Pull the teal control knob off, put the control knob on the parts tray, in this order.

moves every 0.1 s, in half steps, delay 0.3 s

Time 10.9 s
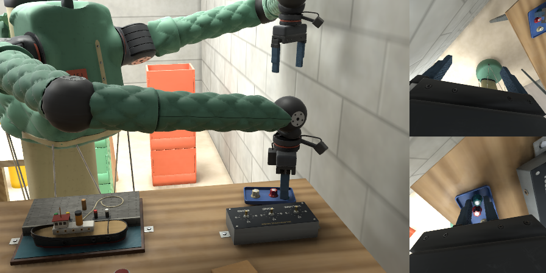C520 R550636505500600500483500401027e430563468 L562570581500600500428500430110e559533706

R497456501
R497442501500500500533
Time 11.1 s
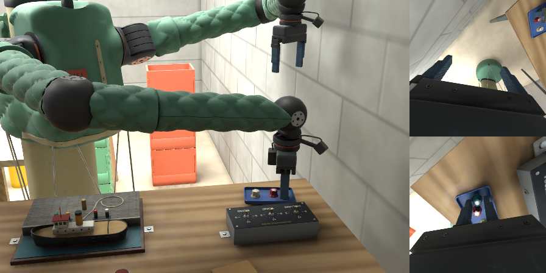C520 R550636504500600500483500401027e430563468 L562570581500600500428500430110e559533706

R498428499
R498424499
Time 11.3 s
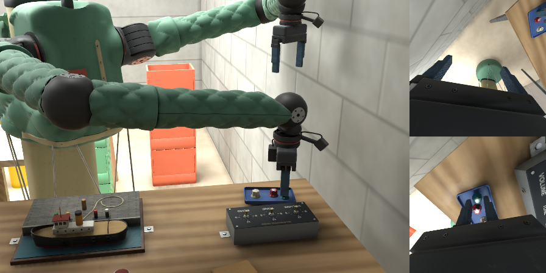C520 R550633505500600500483500401027e430562468 L562570581500600500428500430110e559533706

R497436501
R496452500
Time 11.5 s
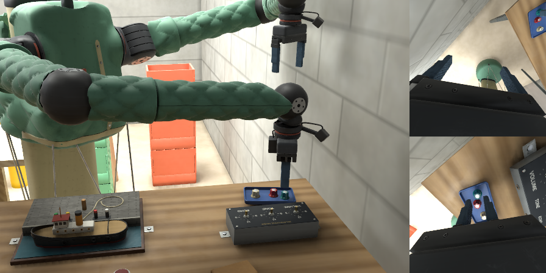C520 R550626505500600500483500401034e430559468 L562570581500600500428500430110e559533706

R496474500
R498490499
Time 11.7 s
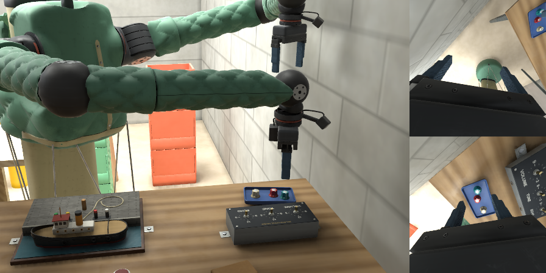C520 R550618505500600500483500401060e430555468 L562570581500600500428500430110e559533706

hold
hold
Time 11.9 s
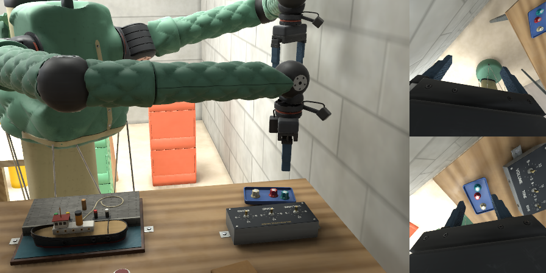C520 R550614505500600500483500401060e429552468 L562570581500600500428500430110e559533706

hold
hold
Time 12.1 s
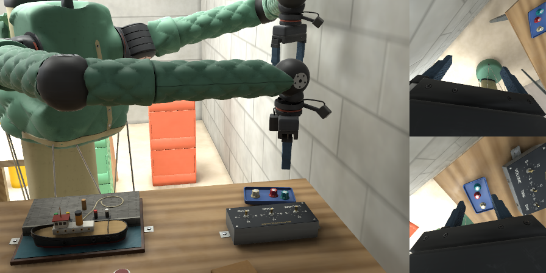C520 R550614505500600500483500401060e429552468 L562570581500600500428500430110e559533706

R497500501
hold
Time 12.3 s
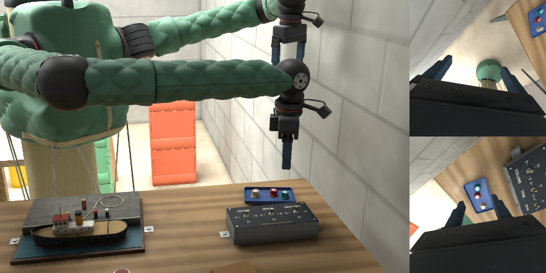C520 R550614505500600500483500401060e429552468 L562570581500600500428500430110e559533706

hold
R497500501
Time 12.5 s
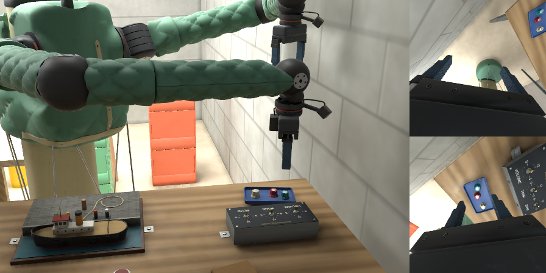C520 R550614505500600500483500401060e429552468 L562570581500600500428500430110e559533706

hold
hold
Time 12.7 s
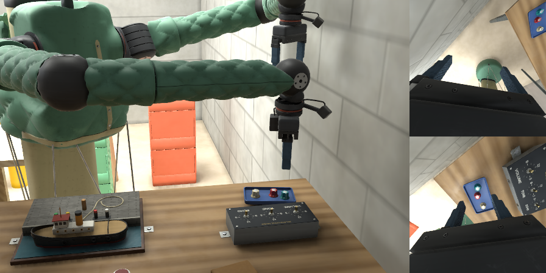C520 R550614505500600500483500401060e430552468 L562570581500600500428500430110e559533706

hold
hold
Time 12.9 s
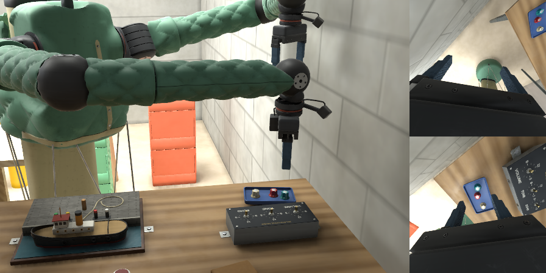C520 R550614505500600500483500401060e430552468 L562570581500600500428500430110e559533706

done
